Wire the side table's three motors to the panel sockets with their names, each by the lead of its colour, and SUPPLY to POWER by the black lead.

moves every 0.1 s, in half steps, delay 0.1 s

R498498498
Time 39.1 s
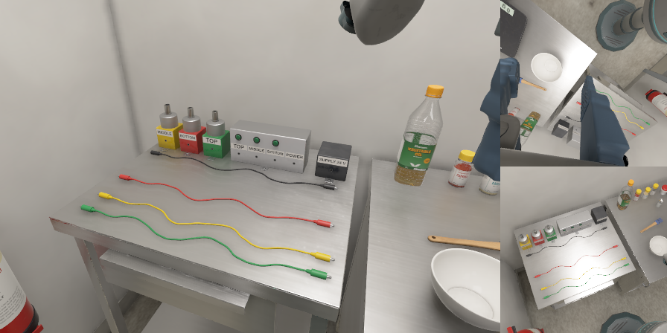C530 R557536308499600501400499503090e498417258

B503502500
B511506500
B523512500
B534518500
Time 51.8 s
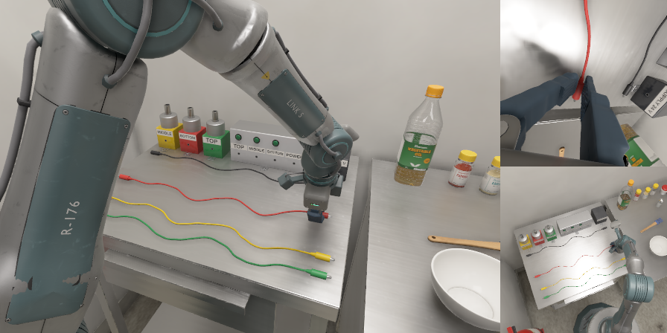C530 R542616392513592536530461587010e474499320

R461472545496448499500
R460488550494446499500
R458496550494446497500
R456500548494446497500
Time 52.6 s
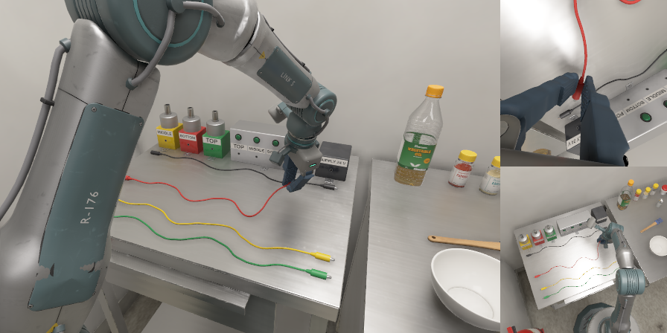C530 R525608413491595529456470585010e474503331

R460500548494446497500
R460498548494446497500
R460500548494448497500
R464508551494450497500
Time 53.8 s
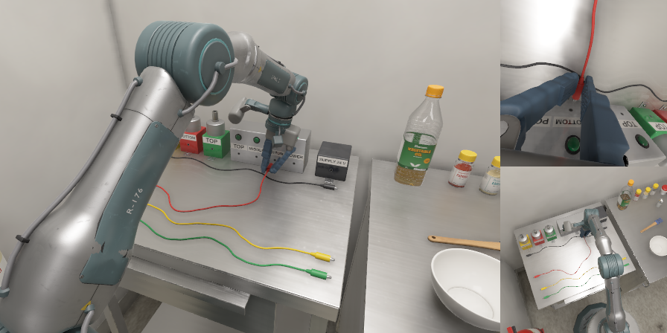C530 R513615440481598509408479534010e478523357

R501496504
hold
hold
hold
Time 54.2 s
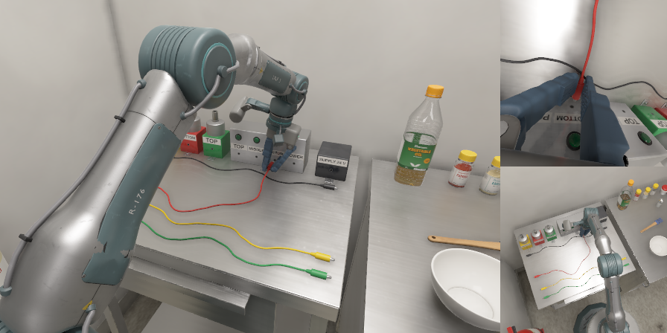C530 R514614442481598509408479534010e479524358

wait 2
R503496506
R506496513
R506496517
R504498516
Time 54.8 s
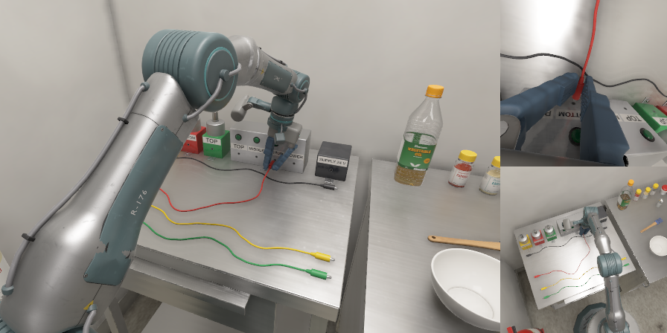C530 R515614444481598509408479534010e479525359

R504496512
R504496514
R504498514
R504498514
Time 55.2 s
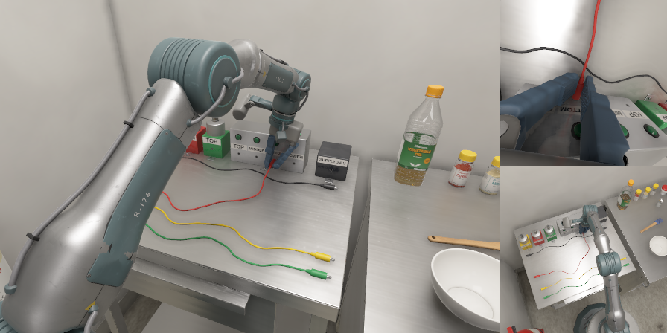C530 R516614446481598508408479534010e481528361

R504498514
R502498512
R501498510
hold
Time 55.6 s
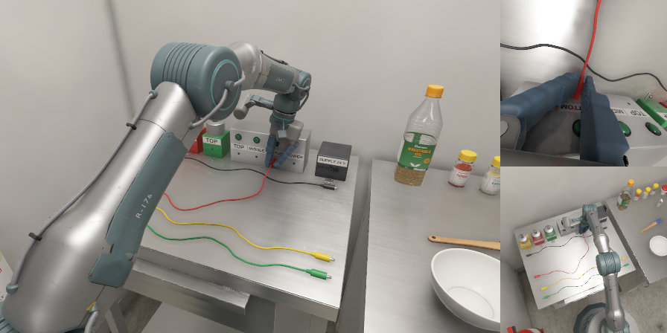C530 R516614447481598508408479534010e481530362

hold
R501498510
R502498512
hold
hold
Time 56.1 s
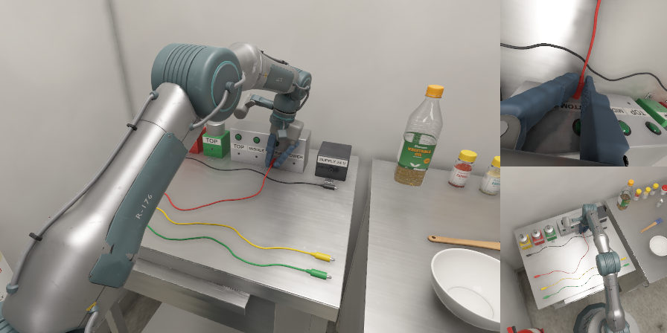C530 R516614447481598508408479534009e481531363

R499500506
R498500500
R496500499
R496500497
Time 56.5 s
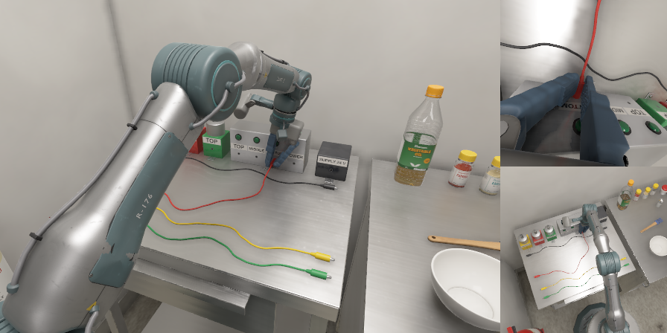C530 R516614447481598508408479534009e481530363

hold
R496500497
hold
hold
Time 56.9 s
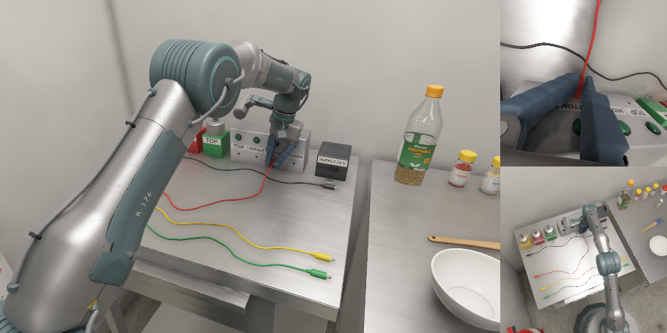C530 R516614447481598509408479534009e481529362

R495500495500500500500
hold
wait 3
R495500495500500500510
R494500497500500500508
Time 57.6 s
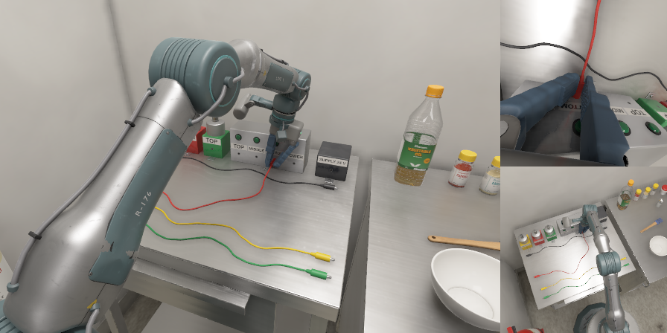C530 R516614447482598509408479534009e480528361

hold
hold
hold
hold
hold
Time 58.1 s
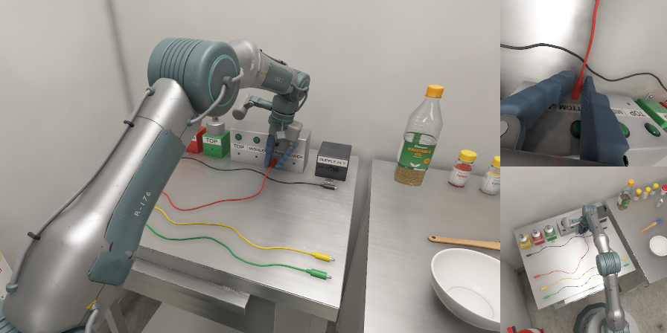C530 R516614447481598509408479534017e480528361

R499476490
R501454478500502500500
R506442449502512500500
R512450422502522502500
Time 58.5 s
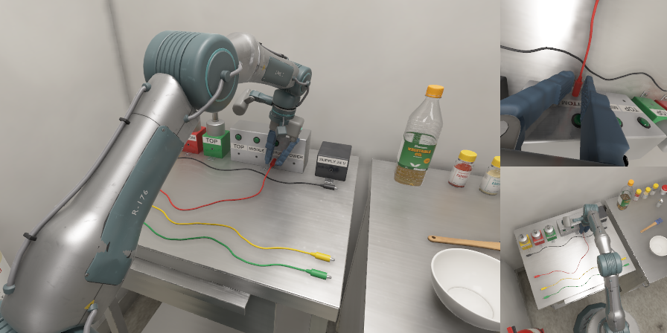C530 R516609444482598510409479535017e480526359

R516466407504538503500
R520486405506548503500
R520498405506554503500
R520498407506556503500
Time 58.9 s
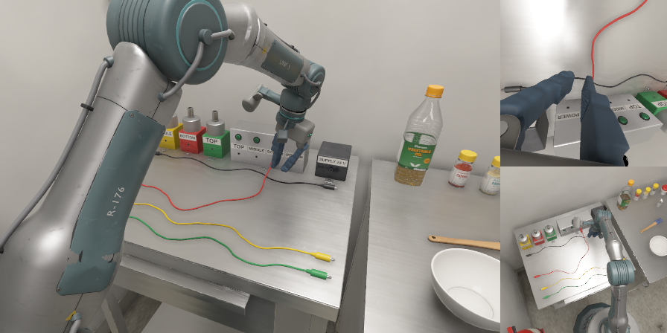C530 R520604425484597519423476559017e477511344

R520498407504556503500
R520498407504554503500
R520498407506554503500
R522496404506554503500
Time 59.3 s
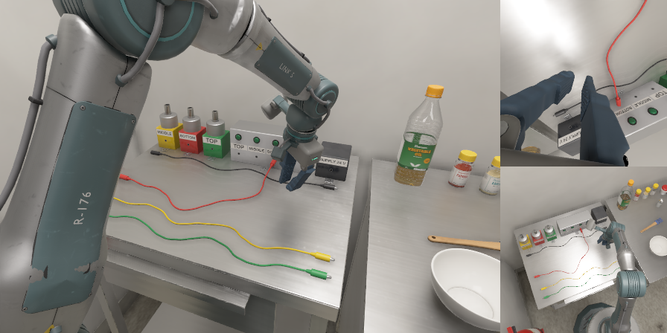C530 R524604406490595529454470583017e472501328

R522496404506554503500
R522498406504554503500
R522498406504556503500
R522498404504556501500
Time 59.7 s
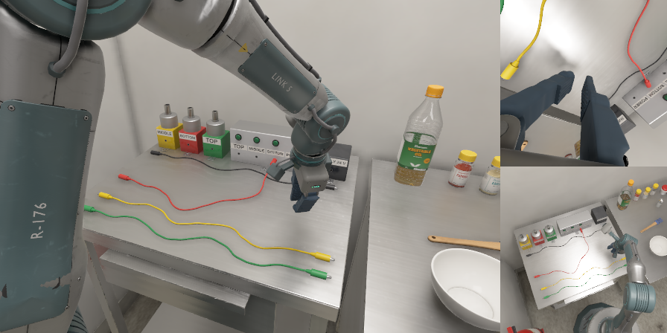C530 R529604386500594535491465593017e466495314

R522498402504554501500
R522504402504552503500
R522524419502540502500
R518544439500524500500
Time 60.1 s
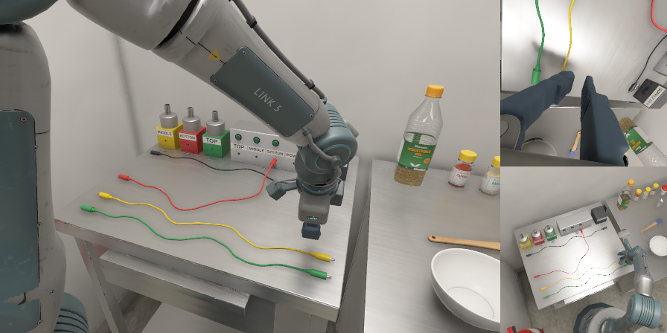C530 R534605366512592537528461588017e459492304

R512548468500510500500
R505538489
R498522500
R498508502
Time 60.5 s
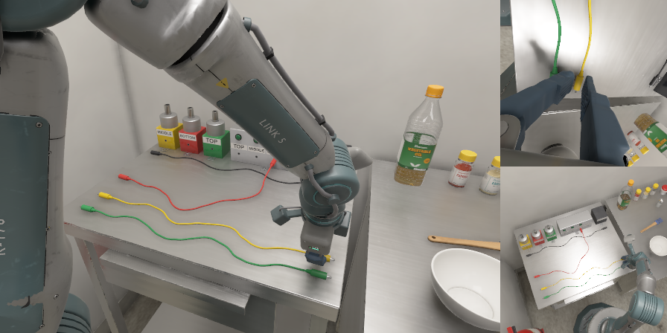C530 R537614361514592537534460585017e463493304

hold
hold
hold
R499506504
R499514510498500500496
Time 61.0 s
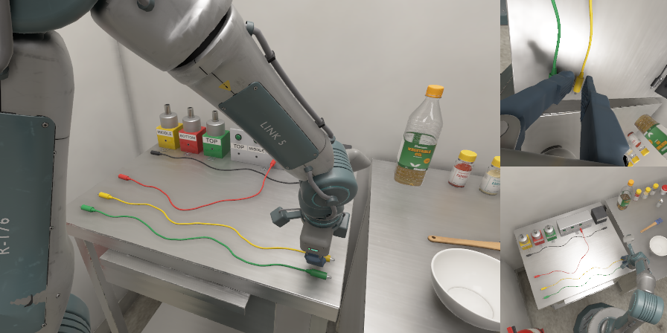C530 R537615361515592537534461585017e464493305

R502518512
R501516508
R500514502
R498510500
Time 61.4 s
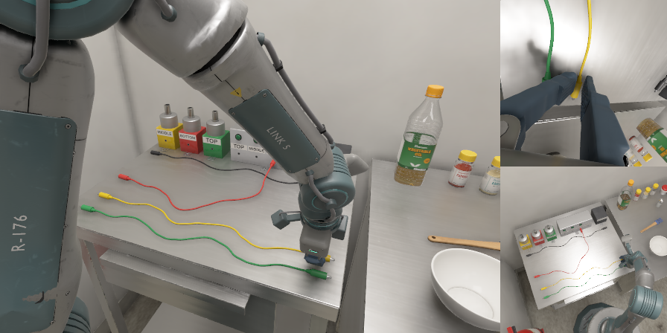C530 R537619364514592535534462586013e467494308

hold
R498500500
hold
hold
R498500500502500500487
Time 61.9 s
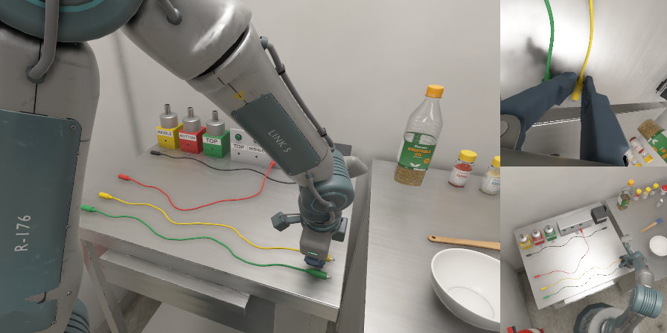C530 R537620364514592535534462586013e468495308

hold
hold
hold
hold
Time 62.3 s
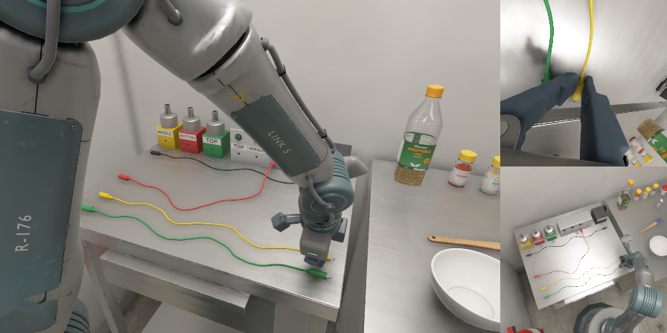C530 R537620364514592536534461586010e468495308

hold
R496478502
R493456509500496500500
R485436522498482498500
R476432533496466497500
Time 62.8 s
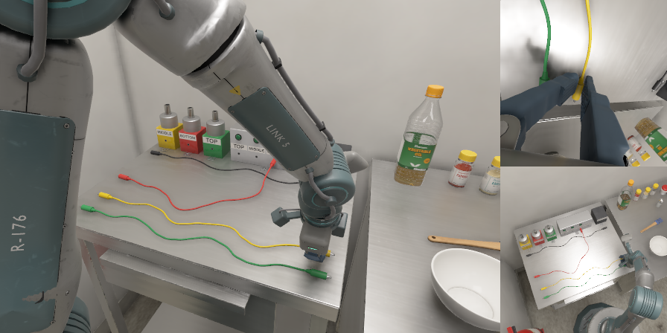C530 R537616365514592536533461586010e466494307

R469438544496454497500
R464452551496448499500
R463466557494444499500
R461476559494444497500
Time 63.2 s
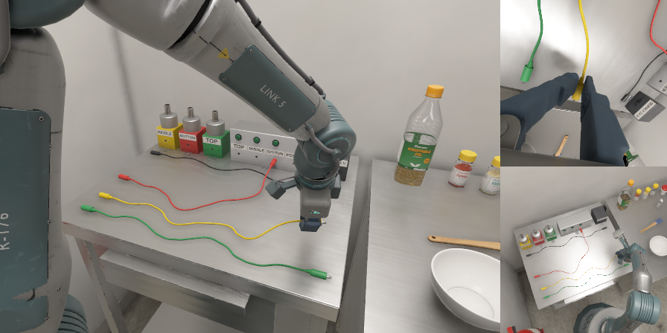C530 R532605372507593536509464593010e461493307

R460486562496444497500
R458492562496444499500
R458496562494444499500
R460500562494446497500
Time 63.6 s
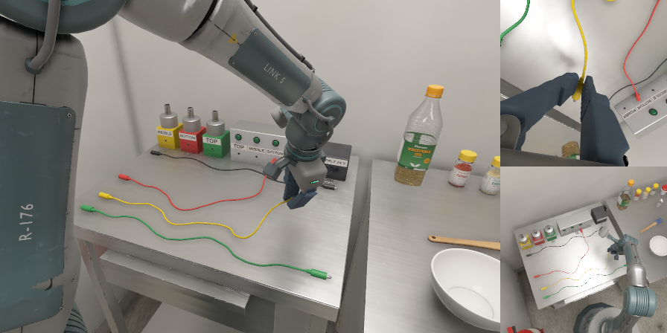C530 R523601387494595530466469589010e464494313

R460502562496446497500
R459502560496444499500
R459502560496444499500
R460502562494446497500
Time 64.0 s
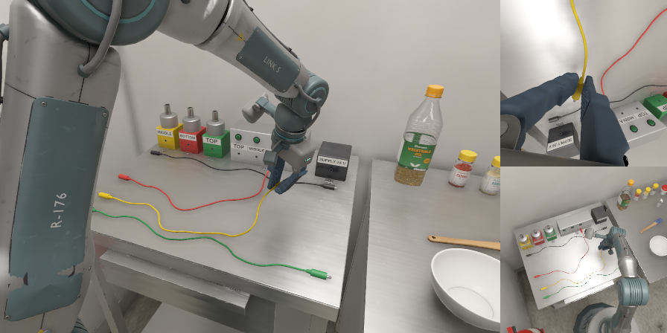C530 R515602401486597522432475569010e467498323

R455502570494448497500
R452506579496452497500
R449514591498468498500
R450520599
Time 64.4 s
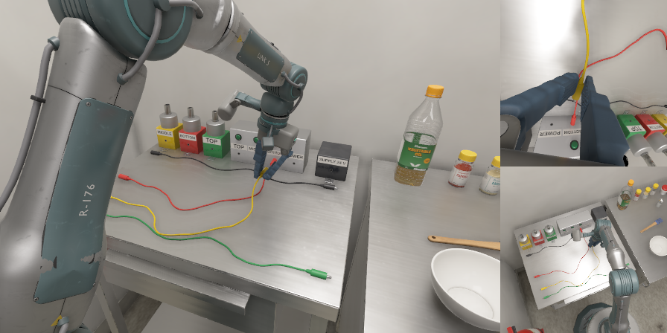C530 R506603416482598510410479539010e469504336

R462532598
R475540586
R488538564
R496528545
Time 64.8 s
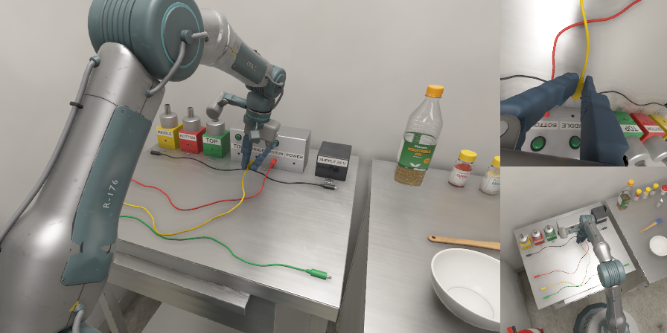C530 R499610436481598508408480534010e470514351

R502514534
R508504527502500500500
R507498521
R506496513
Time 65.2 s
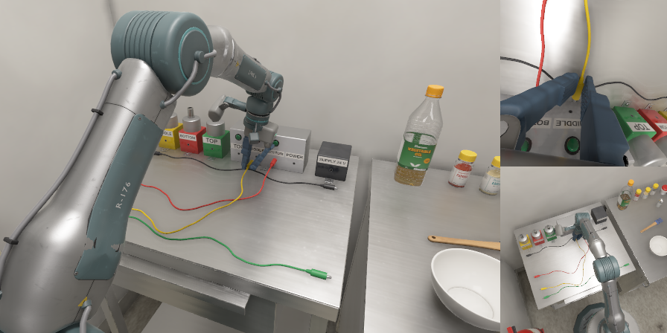C530 R499614444481598509408479534010e471520358

R501496508
R501496504
hold
hold
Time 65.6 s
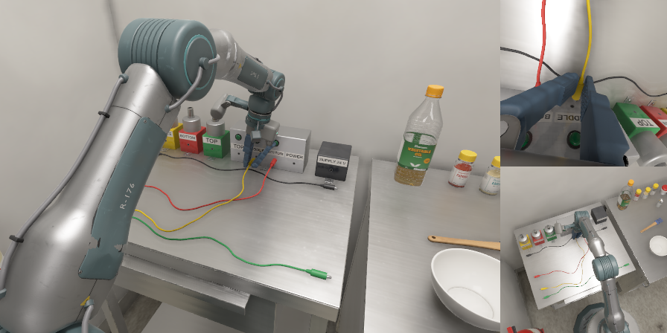C530 R500614447481598509408479534010e472522360

hold
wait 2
R501498506
R504498514
R506500515
